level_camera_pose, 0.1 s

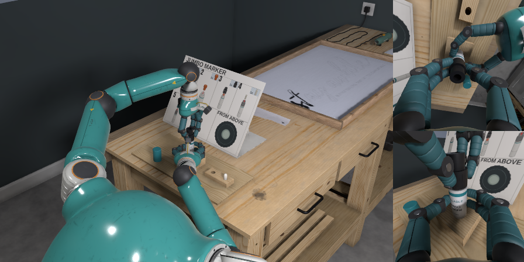R -28 826 1290, 5 17 98, 100 0 -5, 25, tips 0 -22 145, 12 21 146, -12 21 146. L -28 775 1294, 0 100 1, -54 1 -84, 21, tips 0 20 145, 12 -18 146, -12 -20 147. Camera 914, 0 51 86, 100 0 0
R493707572505517598600500495025t500500500i500500500m500500500 L493694573500600501446501416021t500500500i500500500m500500500

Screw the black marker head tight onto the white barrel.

R493707573505517598600500495010t500527488i500477490m500478491 L493694573500600501418500442022t500502500i500498500m500498500
